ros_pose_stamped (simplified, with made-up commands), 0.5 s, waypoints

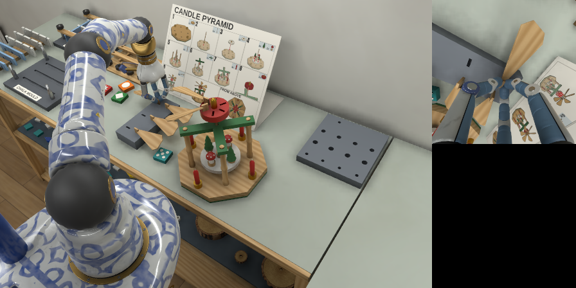R 564 370 57, 0 -3 -100, 100 -3 0, 2, tips 0 -11 146, 5 6 146, -7 5 145. Base. Camera -89 -444 879, 52 46 -72, 60 -80 -8
pose: {position: {x: 0.5636, y: 0.3702, z: 0.0573}, orientation: {x: 0.719, y: 0.695, z: -0.010, w: 0.009}}
gripper: {position: 0.0024}
thumb: {thumb_x: 0.0000, thumb_y: -0.0113, thumb_z: 0.1463}
index: {index_x: 0.0047, index_y: 0.0062, index_z: 0.1461}
middle: {middle_x: -0.0069, middle_y: 0.0050, middle_z: 0.1454}
base: {forward: 0.0000, left: 0.0000, turn_left: 0.000}

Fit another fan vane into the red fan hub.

pose: {position: {x: 0.5682, y: 0.3559, z: 0.0932}, orientation: {x: 0.741, y: 0.672, z: -0.010, w: 0.009}}
gripper: {position: 0.0000}
thumb: {thumb_x: 0.0000, thumb_y: 0.0009, thumb_z: 0.1399}
index: {index_x: -0.0086, index_y: -0.0045, index_z: 0.1362}
middle: {middle_x: 0.0067, middle_y: -0.0034, middle_z: 0.1364}
base: {forward: 0.0002, left: 0.0000, turn_left: 0.000}
